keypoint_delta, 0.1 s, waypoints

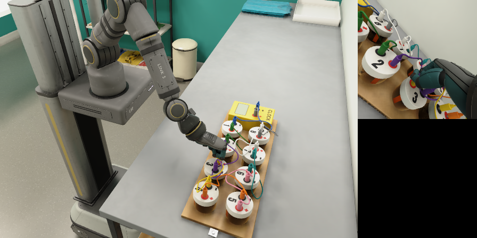R 114 648 592, 14 99 -6, 91 -15 -38, 0, tips 29 55 86, 17 35 52, 4 34 53. Base. Camera 730, -1 63 78, 100 1 0

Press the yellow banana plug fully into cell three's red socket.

R497513500496500500497501501t500501500i500500502m501500501 B500500500
